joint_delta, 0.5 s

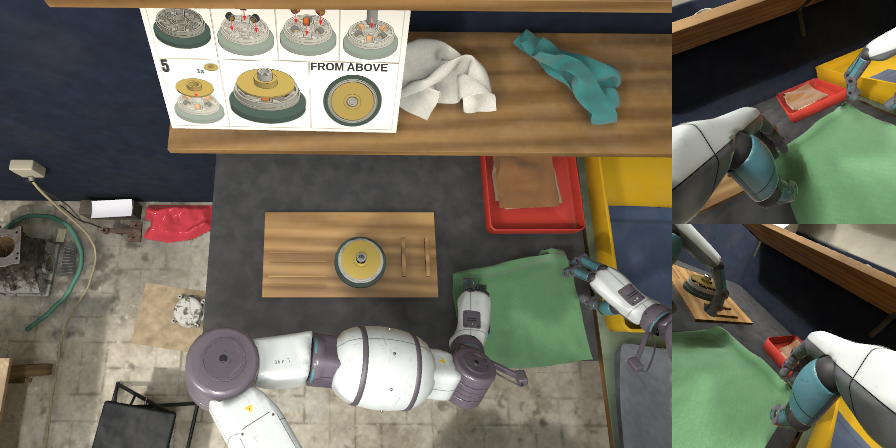R joints 139 47 -145 114 -2 -14 104, 712 -150 92, 19 17 -97, 73 63 26, 50, tips 21 23 153, 30 93 155, 6 93 155. L joints 105 51 -104 133 22 -74 110, 607 80 89, 15 -22 -96, -98 -15 -12, 49, tips 21 -23 153, 30 -93 154, 6 -93 154. Torso joints 452. Base. Camera 458 383 1209, 25 5 -97, 19 -98 0

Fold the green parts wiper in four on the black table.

R352656640646478273418501t500500500i500500500m500500500 L450445417578239317529499t500500500m500500500 B500500500
